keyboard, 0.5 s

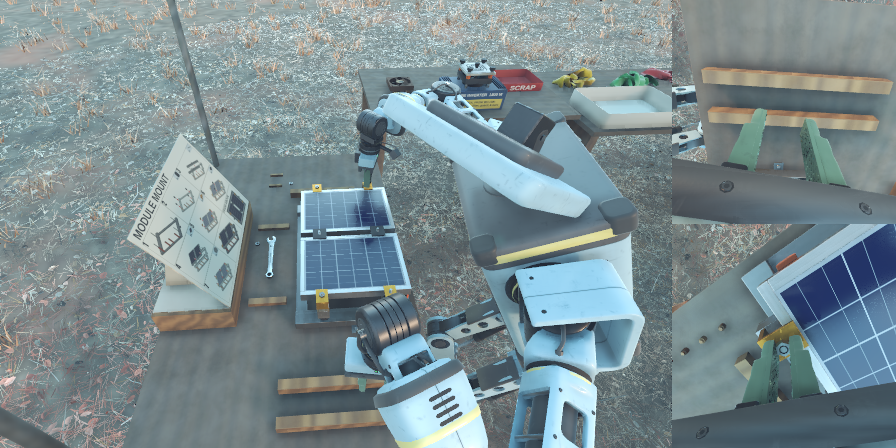R 102 714 965, -1 100 -1, -26 -1 -97, 12. L 68 654 271, -1 100 1, -100 -1 9, 34. Base. Camera 1643, 0 69 73, 100 0 0

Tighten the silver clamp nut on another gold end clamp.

R> e60 x5
